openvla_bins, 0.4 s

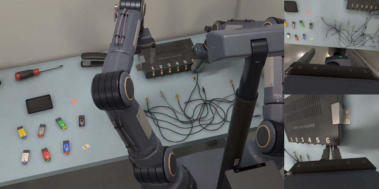R 223 -112 1970, -38 60 70, 90 7 43, 13. L -27 -105 1553, 1 66 75, 97 -19 15, 110. Camera 1446, -1 -66 -75

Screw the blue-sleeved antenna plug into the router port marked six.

127 129 128 139 158 102 52 128 128 128 128 128 128 255
